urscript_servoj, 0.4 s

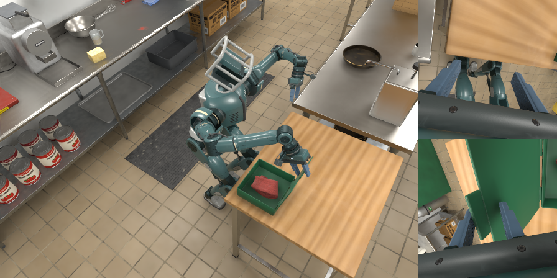R joints 129 36 -107 68 -80 81 -61, 614 -265 279, 52 0 -86, -86 -1 -52, 38. L joints 134 88 -105 128 121 -87 49, 326 275 149, 18 -42 -89, 3 -90 43, 80. Torso joints 271. Base. Camera 776 -1024 1368, -43 48 -76, 80 60 -7
servoj([2.2483, 0.6360, -1.8642, 1.1918, -1.3877, 1.4138, -1.0560]) # right
rq_move(167) # right
servoj([2.3470, 1.5319, -1.8271, 2.2254, 2.1051, -1.5182, 0.8601]) # left
rq_move(69) # left
set_torso([0.271])
set_base([0.000, 0.000, 0.0000])

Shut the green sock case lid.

servoj([2.3513, 0.7866, -1.8411, 1.4770, -1.3810, 1.4993, -0.9214]) # right
rq_move(182) # right
